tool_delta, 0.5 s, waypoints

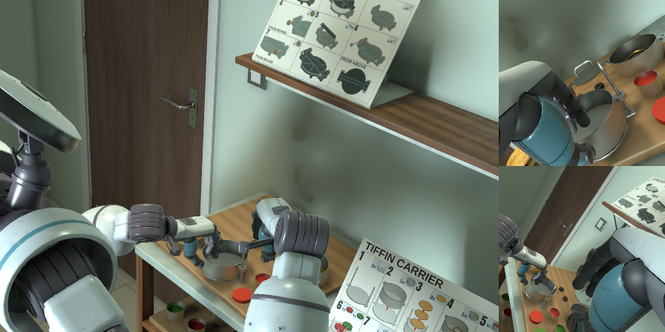R 88 852 1270, -6 91 42, -12 -42 90, 33, tips 22 31 153, 34 84 154, 9 85 154. L -41 1138 1621, 24 94 25, -69 34 -64, 24, tips 21 -36 153, 30 -80 155, 6 -80 155. Base. Camera 2075, 3 47 88, 100 -7 0

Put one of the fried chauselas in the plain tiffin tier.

R500500500500500500501t500500500i500500500m500501500 L499500497500500500525t500529502i496471502m502522472 B500500500
